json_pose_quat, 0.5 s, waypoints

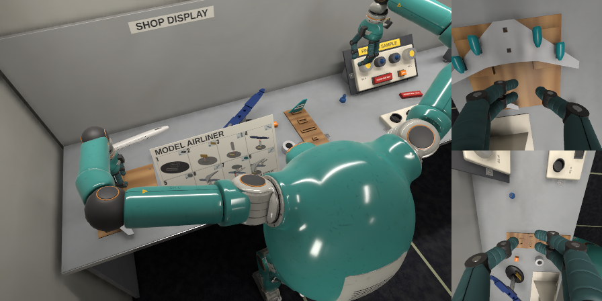R 435 -369 309, -1 0 -100, -99 -10 1, 25, tips 0 -22 146, 12 20 146, -12 20 147. L 376 588 98, 4 -1 -100, 98 -18 4, 28, tips 0 23 146, 12 -22 147, -12 -22 146. Base. Camera -244 384 930, 58 -18 -80, -34 -94 -3
{"right": {"position": [0.435, -0.369, 0.309], "rotation": [0.003, 0.743, -0.669, -0.002], "gripper": 0.025, "thumb": [0.000, -0.022, 0.146], "index": [0.012, 0.020, 0.146], "middle": [-0.012, 0.020, 0.147]}, "left": {"position": [0.376, 0.588, 0.098], "rotation": [0.014, 0.768, 0.640, 0.013], "gripper": 0.028, "thumb": [0.000, 0.023, 0.146], "index": [0.012, -0.022, 0.147], "middle": [-0.012, -0.022, 0.146]}, "base": [0.000, 0.000, 0.000]}

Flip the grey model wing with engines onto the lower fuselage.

{"right": {"position": [0.436, -0.350, 0.310], "rotation": [-0.014, 0.760, -0.650, -0.016], "gripper": 0.026, "index": [0.012, 0.021, 0.147], "middle": [-0.012, 0.021, 0.147]}, "left": {"position": [0.374, 0.597, 0.095], "rotation": [0.015, 0.790, 0.612, 0.012], "gripper": 0.049, "thumb": [0.000, 0.037, 0.146], "index": [0.012, -0.036, 0.147], "middle": [-0.012, -0.036, 0.147]}}
